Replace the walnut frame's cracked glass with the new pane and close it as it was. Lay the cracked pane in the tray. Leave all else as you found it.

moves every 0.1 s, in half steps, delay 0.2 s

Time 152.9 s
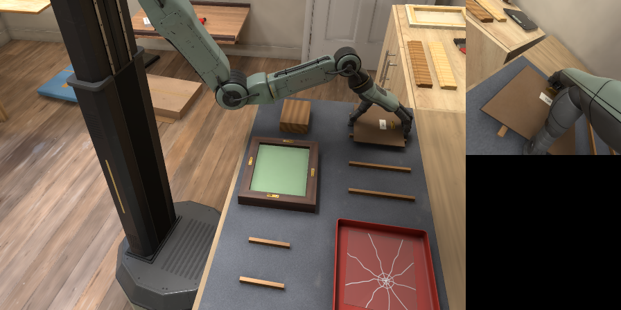C543 R608704503501600496598498482115t521475640i527638641m505636643r484636639e493669507

R500472500
R500480500
hold
R500498500
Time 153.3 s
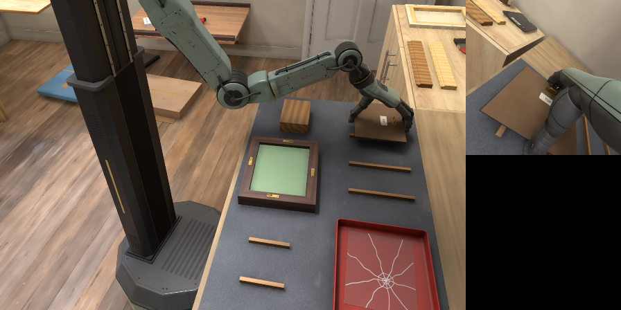C543 R608700503501600496598498482115t520475640i527637641m505636643r484636639e494668507

Rt498533508i500479507m501488502r500492503
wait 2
R481494488
R459490474
R439488460t498532508r500491503
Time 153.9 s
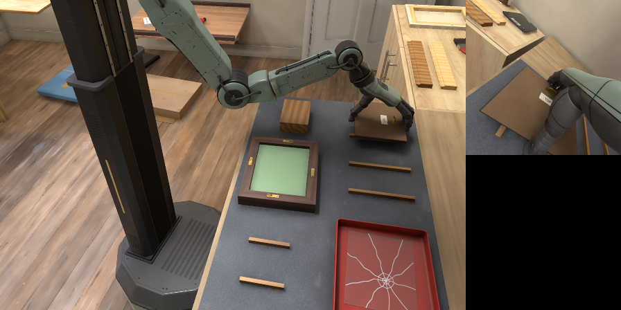C543 R607700503501600496598498482115t520475640i528638641m505636643r484636640e493669506

R426484450499500502500
R417484444
R415484444497500501500
R415484445
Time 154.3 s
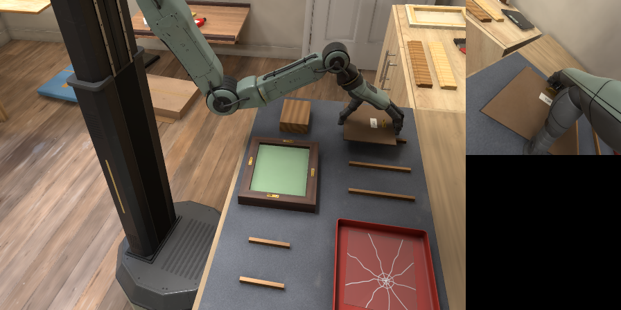C543 R593697493501600495598498482115t520475640i528638641m505636643r484636640e481674503

R414484443t498532508i500480506r501490503
R414488443498500504500
R415492444497500503500
R415496444497500503500
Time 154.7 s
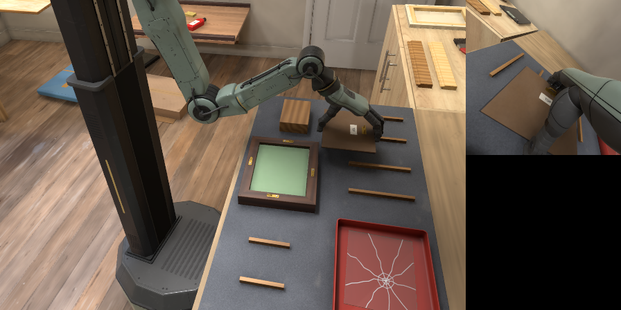C543 R574693481502600494598497482115t519475640i528638641m505636643r484636640e468679501

R414498443
R414500443
R414500443497500503500
R414500443t498531508r500489504
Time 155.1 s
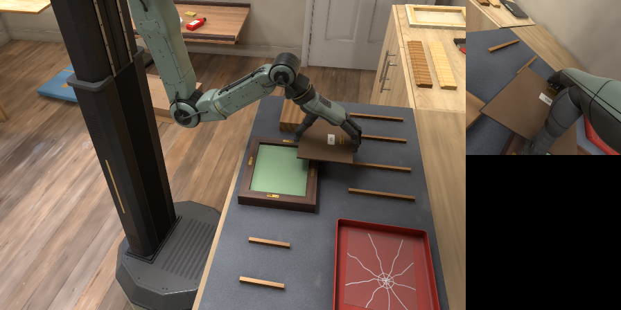C543 R555692468501600493598498482115t519475640i528637641m505636643r484636640e455681501

R414500443
R415500444
R421502446497500503500i499481506r500488504
R436504457
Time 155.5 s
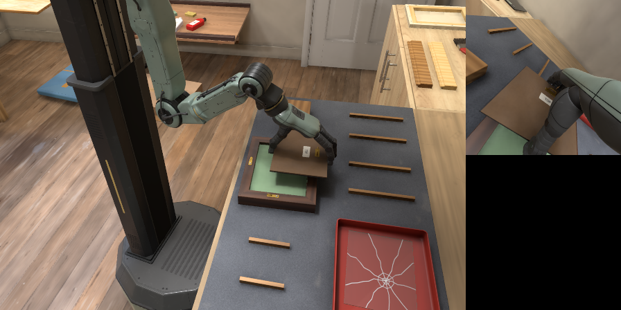C543 R536692456501600492598498482115t519475640i528637642m505636643r484635640e446682504

R454506469
R479504484
hold
R500500500r501487504
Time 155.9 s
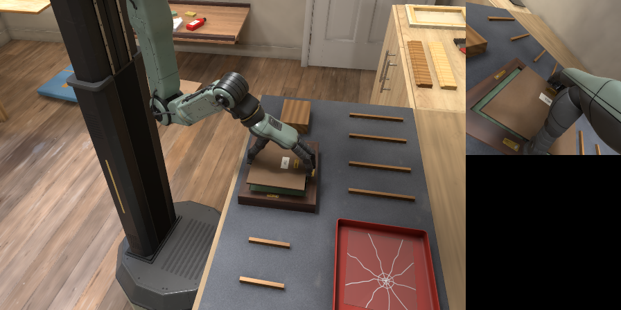C543 R523693447500600490598498482115t520475640i527637641m505636643r483635640e443682506

hold
hold
R500506500
R501514498
R501514498
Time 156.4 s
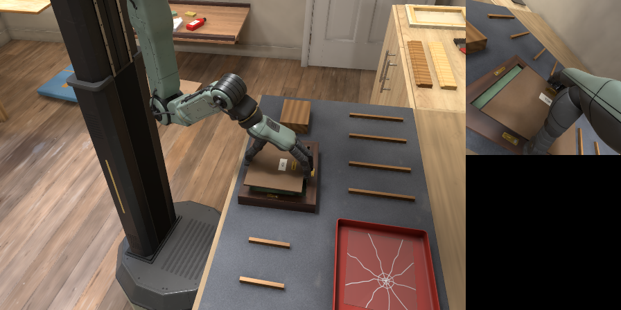C543 R523693447500600490598499482115t520474640i527637642m505636643r484635641e443682507

R500512500
hold
hold
Rt496531508i500482506r500486504
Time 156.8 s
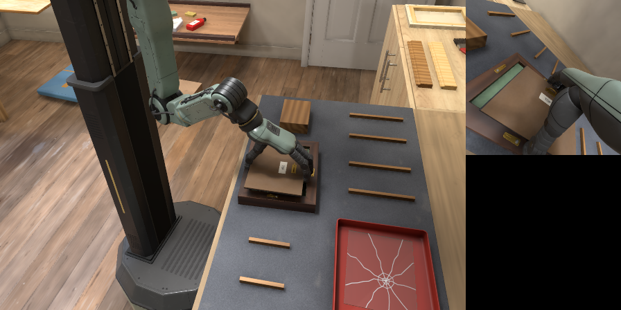C543 R523696447499600490598499482115t520474640i527637642m505636643r484635641e442682508

hold
R500500500t499525508i500487505m501491502r500491503
Rt499508503i500496502m500497501r500497501
Rt501500500i500500499m500501500r500501500
Rt498500499i500500499m500501499r500501499
Rt499499499i500500499
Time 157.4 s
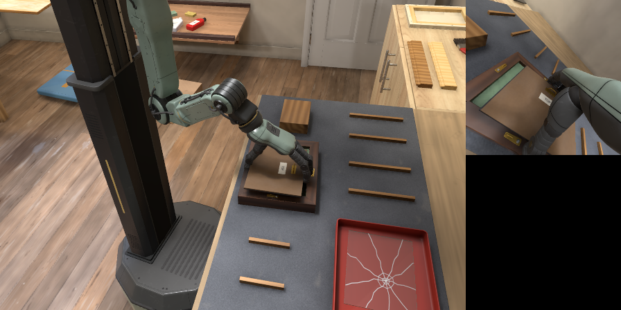C543 R523696447499600490598499482115t521473640i527639641m505637643r483636640e442682508

Rt500499499m500501499r500500499
Rt498497498i500502498m500503497r500502498
Rt495494497i500505496m500507495r501507494
Rt499495497r501508493
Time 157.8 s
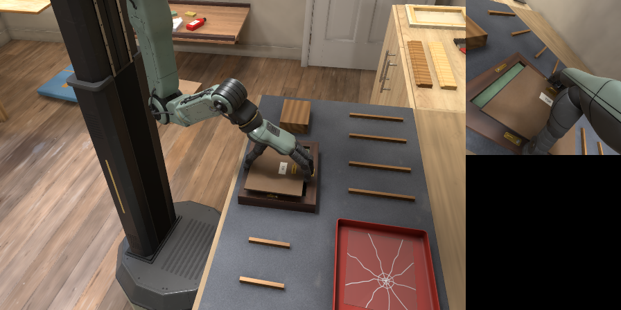C543 R523696447499600490598499482115t520471639i527640639m505639641r483638639e442682508

Rt501498499i500502499m500503498r500506496
Rr500502499
Rt501501500
hold
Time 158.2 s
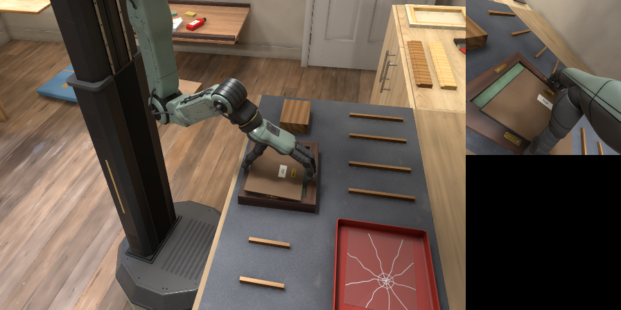C543 R523696447500600490598499482115t520468636i527644637m505644637r484645633e442682508

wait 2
R500496504503500493500
R499492508509500484500
R498492510510502482500
R499492508509502484500
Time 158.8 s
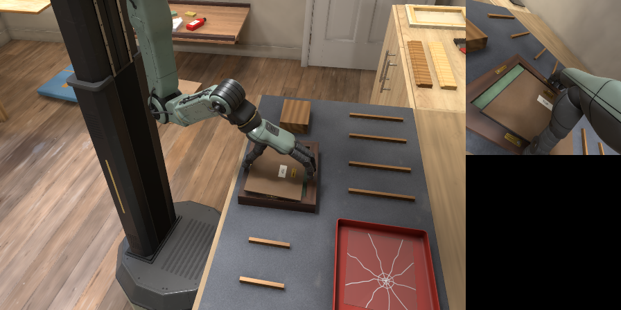C543 R523695448505600493598494482115t519468636i527644637m505644637r484645633e441682509

R507496505505500489500
R516500498
R516502498
R512502498
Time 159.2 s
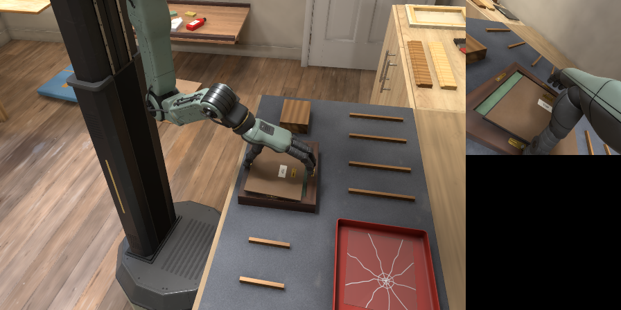C543 R526694449513599497597486481115t518467636i527644637m505644637r484645633e439682511

R510502498
R510500498t502500500
hold
R502498501
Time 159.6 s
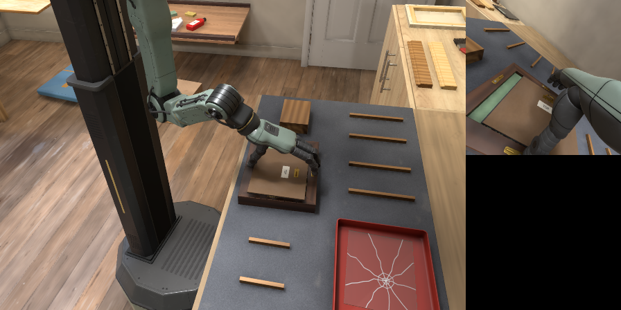C543 R527695449513599497597487481115t518467636i527644637m505644637r484645633e441682509

R497484497t502500500
R498470488
R515476461t501500500
R535492430
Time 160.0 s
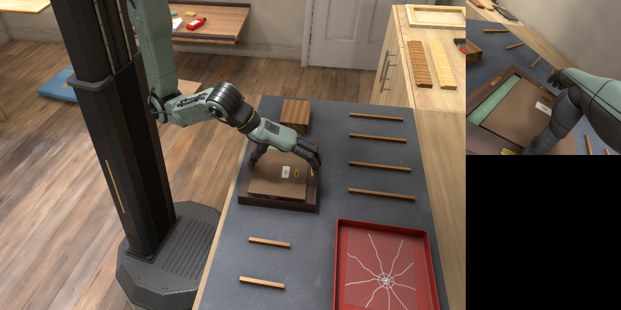C543 R527691448513599497597486481115t520467636i527644637m505644637r484645633e442682507

R545500411t499500500
R550500406
R550498406
R547498411
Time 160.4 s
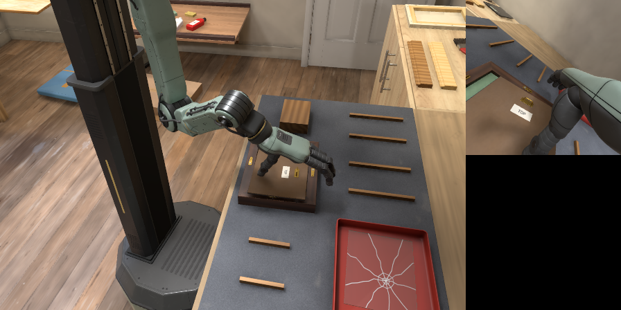C543 R538690427513599498597487481115t519467636i527644637m505644637r484645633e454680492

R538498427
R528502447
R515518471
R502530494
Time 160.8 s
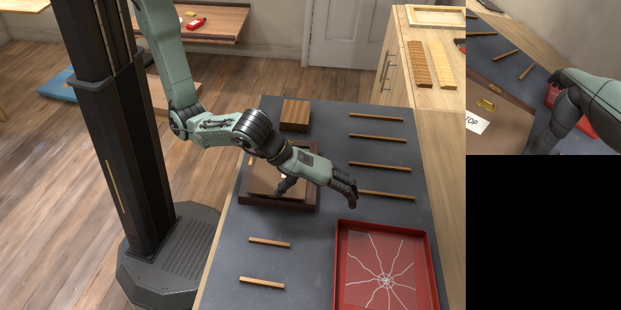C543 R545690413513599498597487481115t519467636i527644637m505644637r484645633e463676478

R500522511
R502508520
R505502524
R506502522t501500500
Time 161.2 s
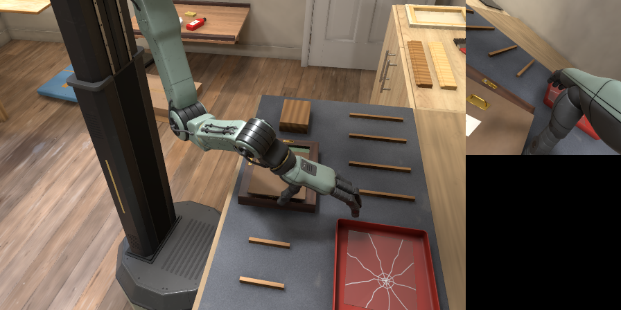C543 R546695415513599497597486481115t519467636i527644637m505644637r484645633e461677481

R506502522
R504502521
R503502519t502500500
R503502514
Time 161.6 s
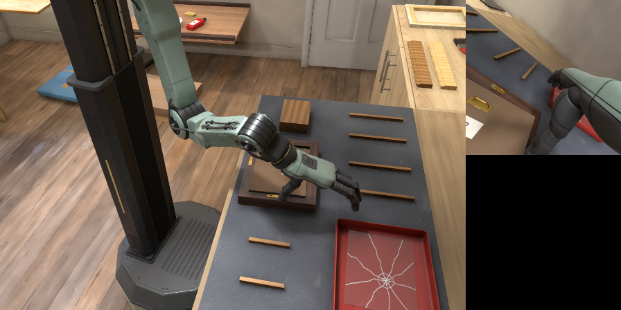C543 R547695420513599497597487481115t518467636i527644637m505644637r484645633e461677483

R503502512
R502502512t502500500
R501502507t502500500
R502500501t502500500
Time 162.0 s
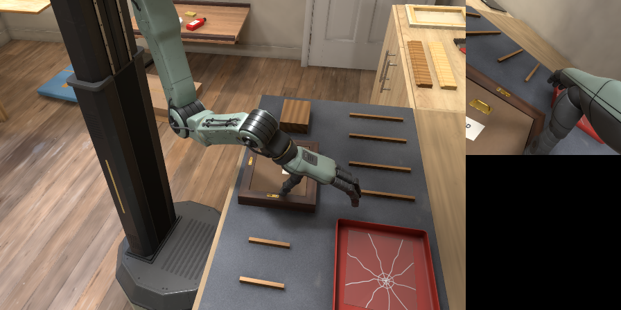C543 R547695422513599497597487481115t519467636i527644637m505644637r484645633e460678485

R500492496
R498484490t502500500
R499478493t501500500
R499478497t499500500
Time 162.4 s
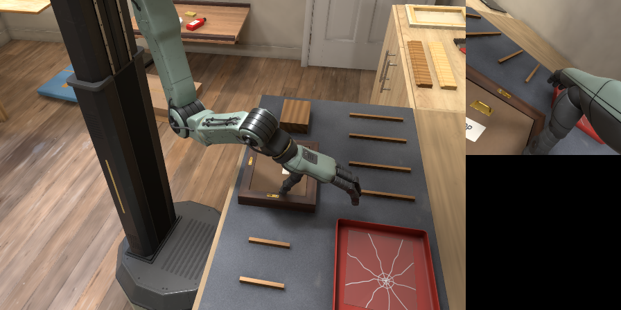C543 R547693421513599497597486481115t520467636i527644637m505644637r484645633e461678484

R501486498
hold
R500500500
hold
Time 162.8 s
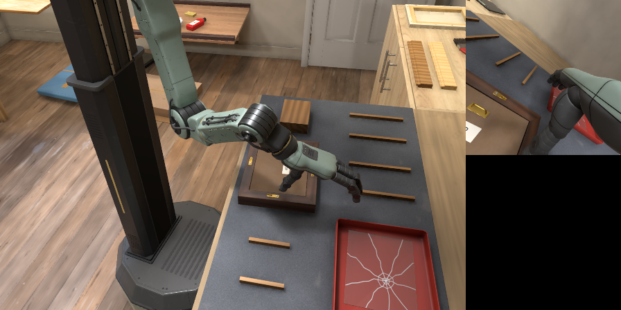C543 R547690421513599497597486481115t519467636i527644637m505644637r484645633e462677483

hold
R483500493
R467502486
R460506481
R464510482
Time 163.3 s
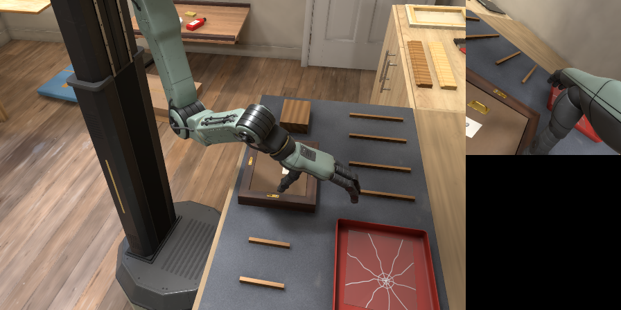C543 R544690419513599497597486481115t519467636i527644637m505644637r484645633e460678483

R479516489
R494520499
R497512512
R492504523
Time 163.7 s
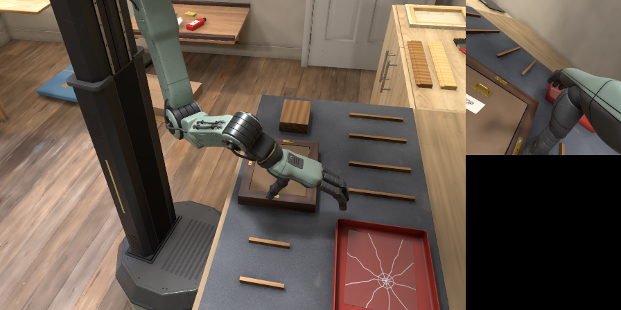C543 R538694417513599497597486481115t519467636i527644637m505644637r484645633e458678484

R496500529
R504500530
R513500525
R521500522t502500500
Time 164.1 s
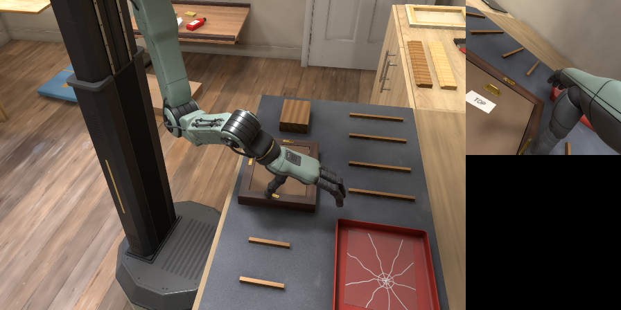C543 R538694422513599497597486481115t518467636i527644637m505644637r484645633e456679488

R527500514501500498500
R525498509
R510484511t502500500
R494470519
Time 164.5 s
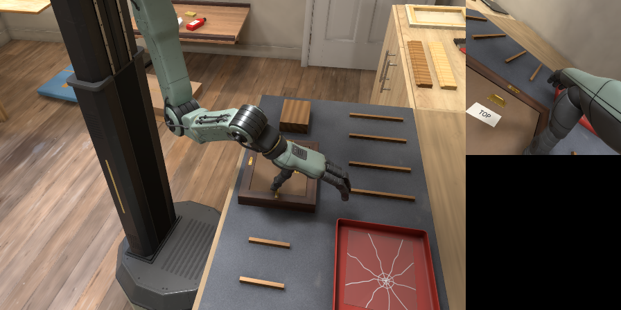C543 R543694426513599497597486481115t519467636i527644637m505644637r484645633e457679488

R479478532t500499500
R469492546t499500500
R462498558
R456500566
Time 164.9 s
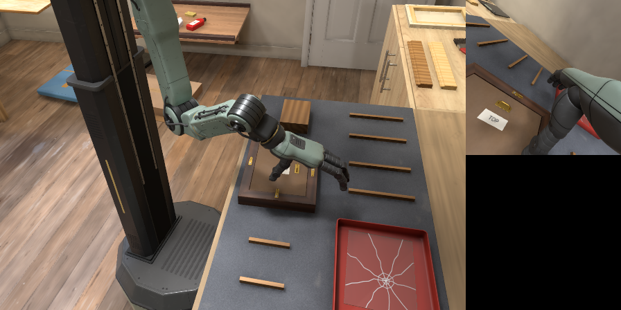C543 R539689433514599497597486481115t520467636i527644637m505644637r484645633e454680493

R453502569
R455502568
R458504562
R463508554
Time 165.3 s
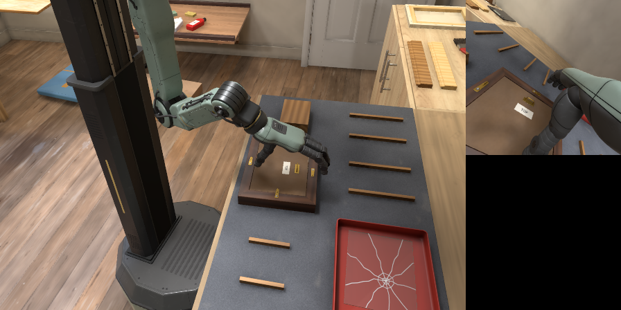C543 R529689448514599496597485481115t519467636i527644637m505644637r484645633e443682506

R475520537
R489528521
R506518511
R523506508
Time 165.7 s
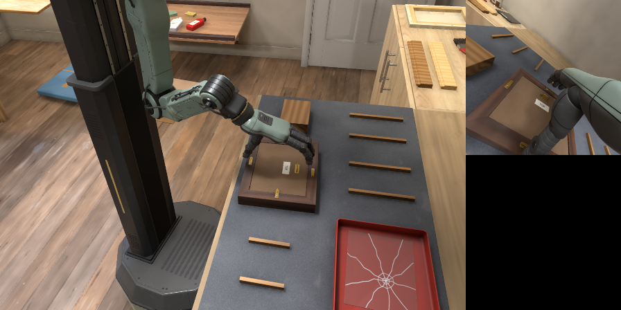C543 R524693457514599497597486481115t519467636i527644637m505644637r484645633e435681516

R529502504
R528500495
R525498487
R521500481
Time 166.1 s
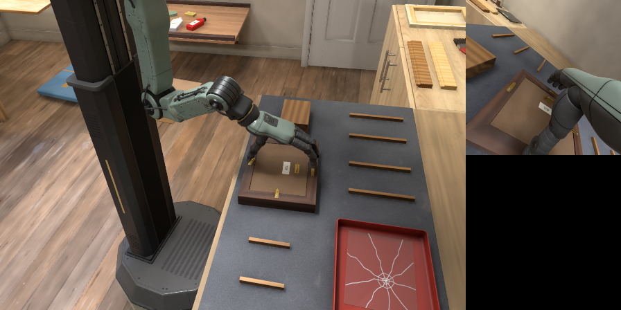C543 R529694457514599497597486481115t519467636i527644637m505644637r484645633e437682513

R516500474
R509496474
R510484491
R516470513
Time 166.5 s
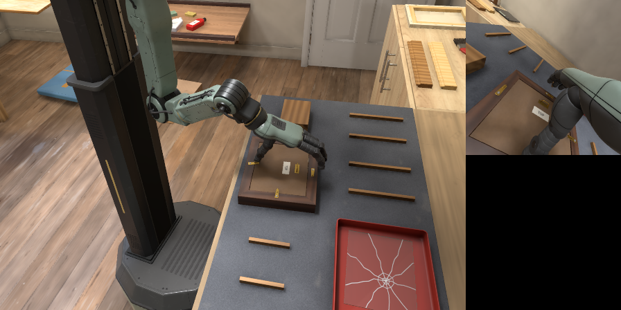C543 R533693452514599497597486481115t520467636i527644637m505644637r484645633e441682508

R527476529
R536492542
R547500553
R555500559
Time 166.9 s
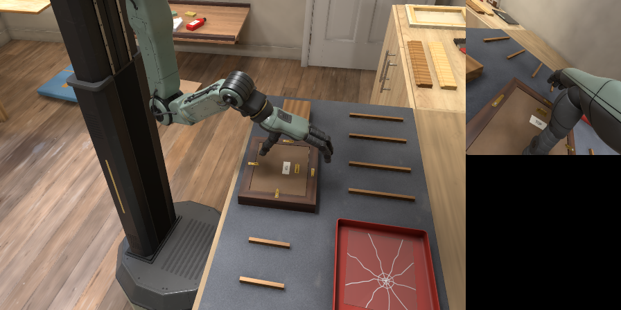C543 R538689458514599497597486481115t519467636i527644637m505644637r484645633e443682506

R558500562
R558500562
R553502558
R546508550
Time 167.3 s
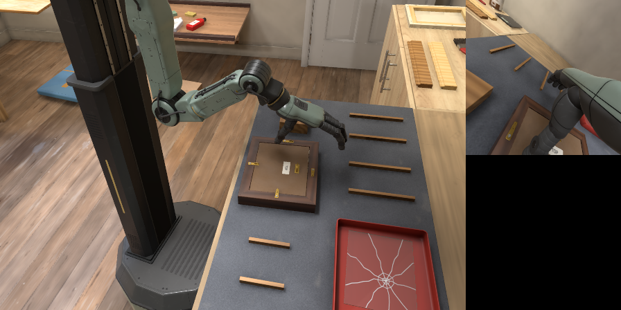C543 R551689471513599497597486481115t519467636i527644637m505644637r484645633e446682505

R530518532
R515526515
R511518496
R509506480
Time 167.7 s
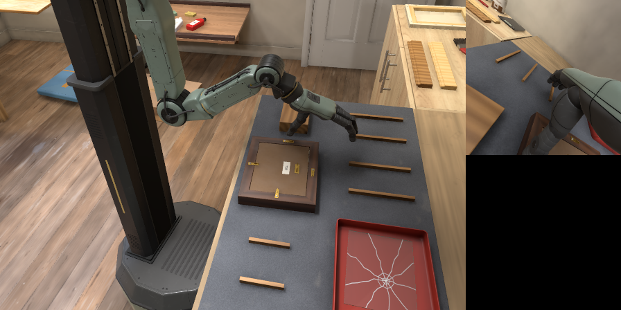C543 R558694479514599497597486481115t519467636i527644637m505644637r484645633e448682505

R503500473
R495500472
R486500472
R479500478
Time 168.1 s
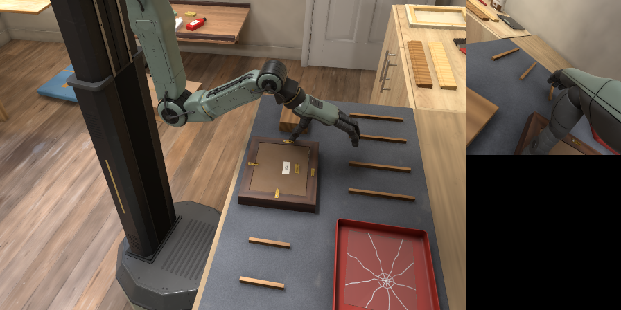C543 R558694473514599497597486481115t521468636i527644637m505644637r484645633e450682504

R474500484
R475496491t498499499
R490482489
R507470479t498497498
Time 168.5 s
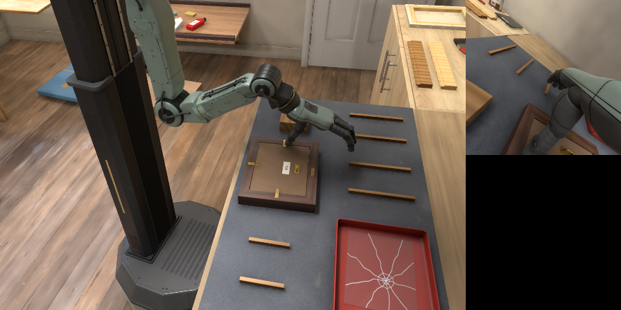C543 R554694470514599497597485481115t520470637i527644637m505644637r484645633e447682505

R521476466t500498499
R530494456t502499500
R538500442t502500500
R543500436
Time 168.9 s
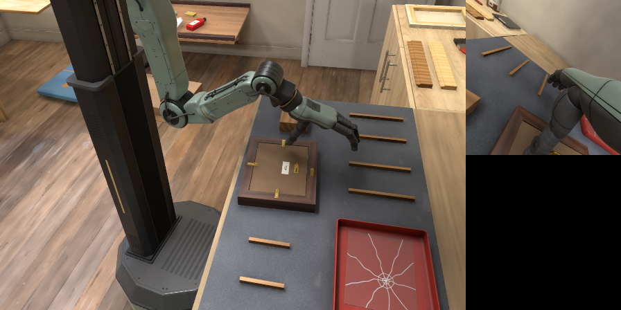C543 R557689463514599497597486481115t519467636i527644637m505644637r484645633e454681501

R547500433500500500500
R547500433
R543502436
R535506443
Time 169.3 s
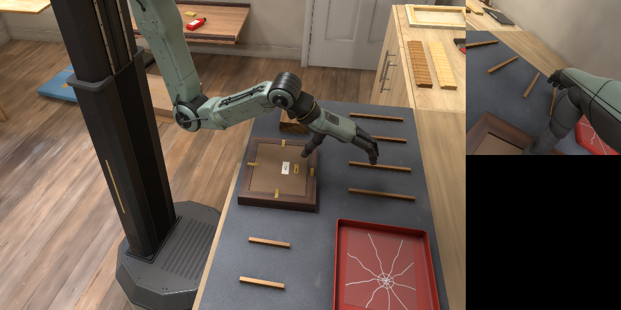C543 R568690449513599498597487482115t519468636i527644637m505644637r484645633e466678492

R524518465
R511526481
R494518489
R480504491
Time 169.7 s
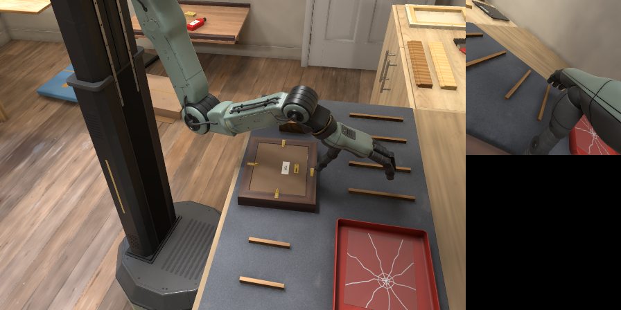C543 R573693439513599498597487481115t519468636i527644637m505644637r484645633e471676487

R472500499
R470500504
R473502512
R479502519
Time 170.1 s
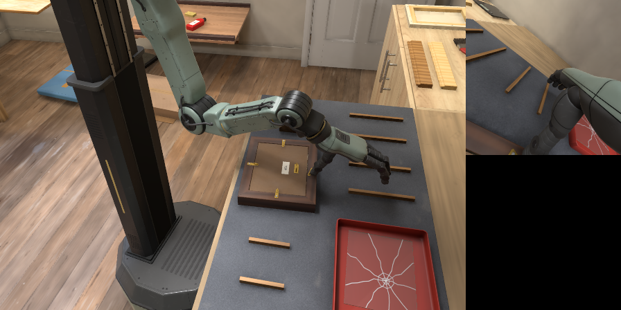C543 R568694439514599497597486481115t519468636i527644637m505644637r484645633e467677488

R487502514
hold
Rt502499500
hold
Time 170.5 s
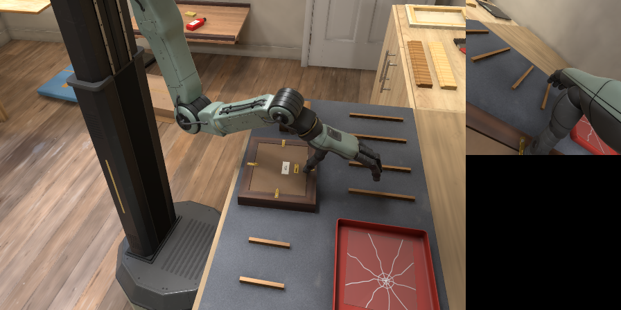C543 R565694441514599497597486481115t519468636i527644637m505644637r484645633e465678490

hold
R498500514t501499499
R496498524
R496490518
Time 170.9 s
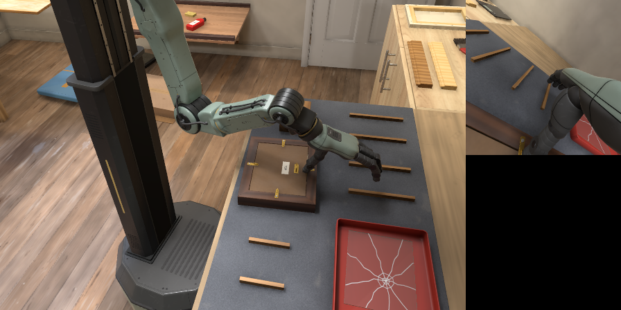C543 R565694442513599497597486481115t519467636i527644637m505644637r484645633e464678491

R499482506
R502476501
R501476498
R501486498t500499500
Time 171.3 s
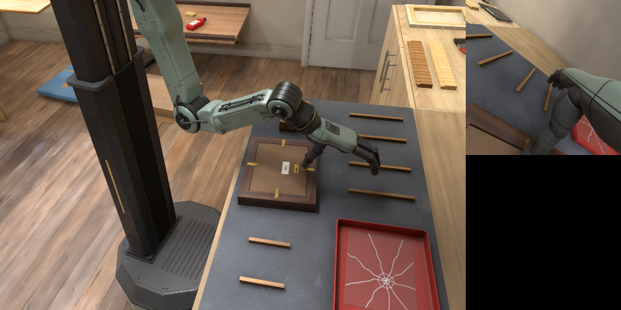C543 R564690445514599497597486481115t519468636i527644637m505644637r484645633e464678491

hold
hold
hold
R482492492
R460482482501500503500t500501500
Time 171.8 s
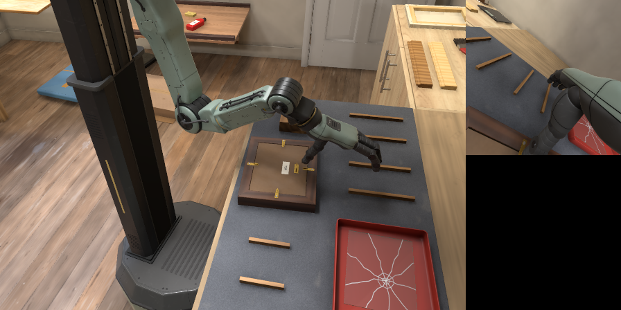C543 R565688445514599497597486481115t519467636i527644637m505644637r484645633e465678491

R438472473500502504500
R424468465500502504500
R418466462502502505500
R416464462502502505500
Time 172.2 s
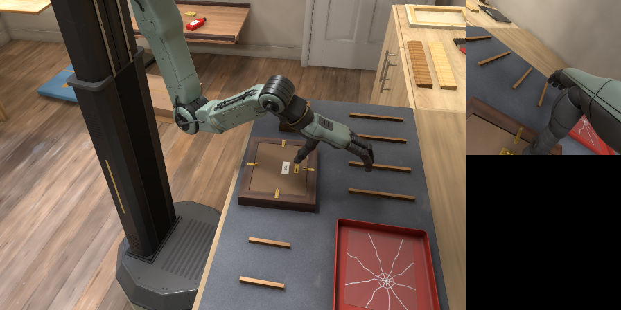C543 R554684440512599497597488481115t519468636i527644637m505644637r484645633e462678489

R416464462502502505500
R420466463501500507500
R435470469499500506500
R451478477
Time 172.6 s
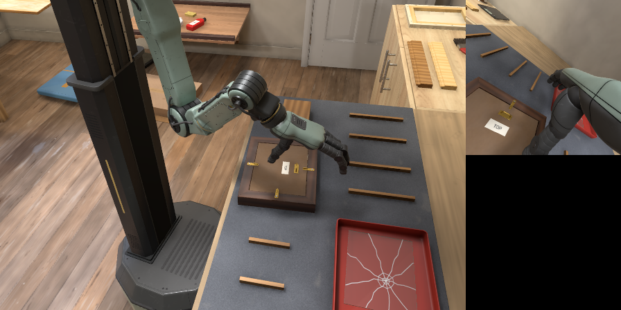C543 R536676432510600498597490479115t519468636i527644637m505644637r484645633e459678485

R475490487
R493498497
hold
hold
